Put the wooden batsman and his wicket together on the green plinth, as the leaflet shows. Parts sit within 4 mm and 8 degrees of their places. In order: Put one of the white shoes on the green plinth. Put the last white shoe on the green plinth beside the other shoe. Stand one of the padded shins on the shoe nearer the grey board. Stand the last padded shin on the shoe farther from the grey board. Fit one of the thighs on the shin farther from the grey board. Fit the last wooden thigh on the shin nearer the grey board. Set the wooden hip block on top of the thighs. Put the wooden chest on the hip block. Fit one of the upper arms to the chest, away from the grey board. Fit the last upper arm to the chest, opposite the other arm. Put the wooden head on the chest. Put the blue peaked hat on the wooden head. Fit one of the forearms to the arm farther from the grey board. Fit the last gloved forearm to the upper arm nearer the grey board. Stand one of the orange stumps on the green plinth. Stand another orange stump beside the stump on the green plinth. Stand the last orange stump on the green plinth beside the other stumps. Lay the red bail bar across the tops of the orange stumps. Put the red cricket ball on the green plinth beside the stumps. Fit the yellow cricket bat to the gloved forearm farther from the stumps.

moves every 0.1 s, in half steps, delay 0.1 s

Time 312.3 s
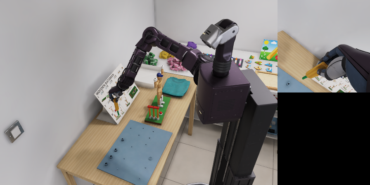C540 R449742522499600500410499544004t512531604i519548605m505547605r491536547l482535543e510649537

R524476528
R539470548502498499500
R550468561
R560466573500498500500
R565464582500498500500
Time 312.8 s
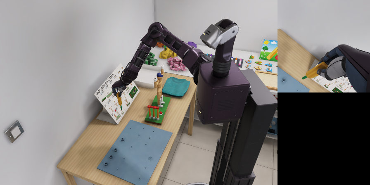C540 R457736533499600501410499544004t512531604i519548605m505547605r491536547l482535543e525646548

R568466585500496500500e602488546
R567470581e587474528
R567470581501498497500
R568470585501498497500
R567470589
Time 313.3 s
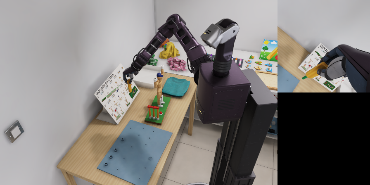C540 R474728555499600500409499541004t512531604i519548605m505547605r491536547l482535543e546638554

R567470589502498499500
R569472589
R569472589502498499500
R569474587499498498500
R566476586499496498500
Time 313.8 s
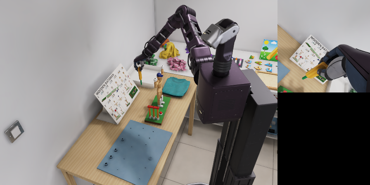C540 R491722578499600500408499539004t512531604i519548605m505547605r491536547l482535543e555628551

R566478586
R567480587502498499500
R568482585502498499500
R569482587i499491496
R567484587500498500500
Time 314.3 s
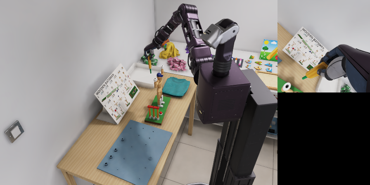C540 R508717600499600500407499536004t512531604i519548605m505547605r491536547l482535543e556629552

R567488587499496498500
R562494580
R558498574502498499500
R547502560
R538506544
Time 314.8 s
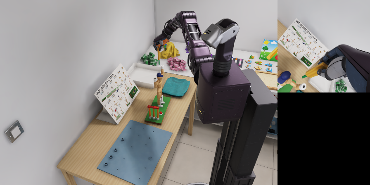C540 R524715622500600499406500534004t512531604i520547604m505547605r491536547l482535543e557643558

R520506523
hold
hold
hold
hold
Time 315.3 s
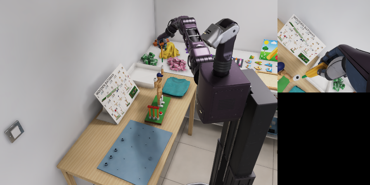C540 R527716627500600500406500534004t512531604i520547604m505547605r491536547l482535543e558649559

hold
R498498494
hold
Rt502517493
hold
hold
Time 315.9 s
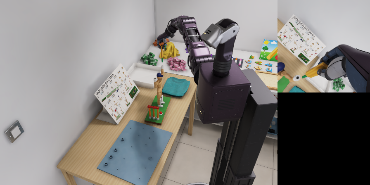C540 R527716627500600500406500534004t512531604i520547604m505547605r491536547l482535543e558648559

R503512491495502504500
R508526487490504508500
R508528487489504506500
R504520492
R498510494
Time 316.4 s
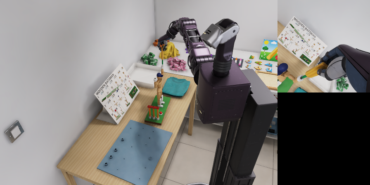C540 R529720625496600494407499536004t512531604i520547604m505547605r491536547l482535543e559652560

R498508494
R498508494
R500510494
hold
R499502496
